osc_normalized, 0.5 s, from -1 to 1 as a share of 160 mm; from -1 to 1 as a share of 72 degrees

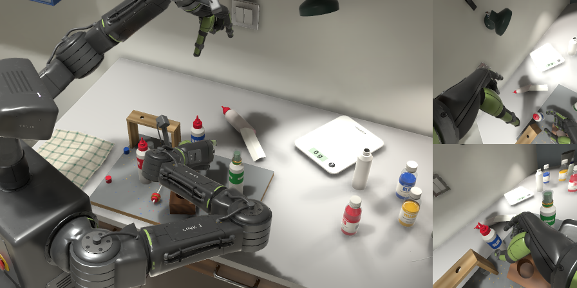R 531 14 111, 56 63 -54, 75 -66 0, 34, tips 15 13 124, 15 80 125, 6 44 74, -10 40 66, -21 39 60. L 614 32 382, 0 0 -100, -100 0 0, 72, tips 15 12 123, 15 -106 124, 6 -44 74, -10 -40 66, -21 -39 60. Base. Camera -291 -846 1187, 53 51 -67, 69 -72 0

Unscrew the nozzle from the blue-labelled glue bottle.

[0.019, 0.022, -0.023, 0.002, 0.002, -0.002, 0.29, 0.000, 0.000, 0.000, 0.000, 0.000, 0.000, 0.000, 0.000, 0.000, 0.000, 0.000, 0.000, 0.000, 0.000, 0.000, 0.000, 0.000, 0.000, 0.000, 0.000, 0.000, -0.49, 0.000, 0.000, 0.000, 0.000, 0.000, 0.000, 0.000, 0.000, 0.000, 0.000, 0.000, 0.000, 0.000, 0.000, 0.000, 0.000, 0.000, 0.000]
